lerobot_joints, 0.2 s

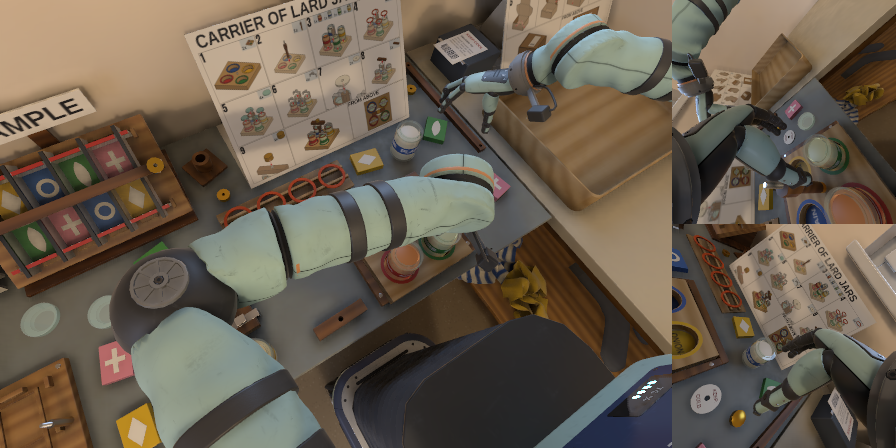R joints 48 70 -44 111 83 -69 46, 505 -250 164, -3 0 -100, 91 42 -2, 76, tips 13 -5 105, 18 83 106, 3 84 106. L joints 84 30 -79 113 77 -60 46, 351 -105 164, 4 0 -100, -22 98 -1, 68, tips 13 1 104, 18 -79 105, 3 -80 105. Torso joints 280. Base. Camera 255 210 656, 33 -25 -91, -51 -86 6
{"right_j1.pos": 47.9, "right_j2.pos": 69.9, "right_j3.pos": -44.0, "right_j4.pos": 111.0, "right_j5.pos": 82.8, "right_j6.pos": -68.8, "right_j7.pos": 45.8, "right_grip.pos": 94, "right_thumb_x.pos": 12.5, "right_thumb_y.pos": -5.0, "right_thumb_z.pos": 104.8, "right_index_x.pos": 18.2, "right_index_y.pos": 83.5, "right_index_z.pos": 105.8, "right_middle_x.pos": 3.4, "right_middle_y.pos": 83.6, "right_middle_z.pos": 105.7, "left_j1.pos": 84.1, "left_j2.pos": 30.0, "left_j3.pos": -79.5, "left_j4.pos": 113.2, "left_j5.pos": 76.6, "left_j6.pos": -60.1, "left_j7.pos": 45.9, "left_grip.pos": 84, "left_thumb_x.pos": 12.7, "left_thumb_y.pos": 0.8, "left_thumb_z.pos": 104.5, "left_index_x.pos": 18.1, "left_index_y.pos": -79.3, "left_index_z.pos": 105.2, "left_middle_x.pos": 3.3, "left_middle_y.pos": -79.9, "left_middle_z.pos": 105.5, "t1.pos": 279.8, "forward.pos": 0.0, "left.pos": 0.0, "turn_left.pos": 0.0}

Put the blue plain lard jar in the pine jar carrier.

{"right_j1.pos": 51.8, "right_j2.pos": 59.8, "right_j3.pos": -47.4, "right_j4.pos": 102.7, "right_j5.pos": 74.7, "right_j6.pos": -71.8, "right_j7.pos": 53.1, "right_grip.pos": 95, "right_thumb_x.pos": 12.6, "right_thumb_y.pos": -5.2, "right_thumb_z.pos": 105.0, "right_index_x.pos": 18.1, "right_index_y.pos": 83.4, "right_index_z.pos": 105.8, "right_middle_x.pos": 3.4, "right_middle_y.pos": 84.2, "right_middle_z.pos": 105.6, "left_j1.pos": 86.2, "left_j2.pos": 38.4, "left_j3.pos": -77.6, "left_j4.pos": 119.7, "left_j5.pos": 81.1, "left_j6.pos": -61.8, "left_j7.pos": 49.1, "left_grip.pos": 84, "left_thumb_x.pos": 12.7, "left_thumb_y.pos": 0.8, "left_thumb_z.pos": 104.5, "left_index_x.pos": 18.1, "left_index_y.pos": -79.5, "left_index_z.pos": 105.2, "left_middle_x.pos": 3.3, "left_middle_y.pos": -80.3, "left_middle_z.pos": 105.4, "t1.pos": 279.8, "forward.pos": 0.0, "left.pos": 0.1, "turn_left.pos": 0.0}
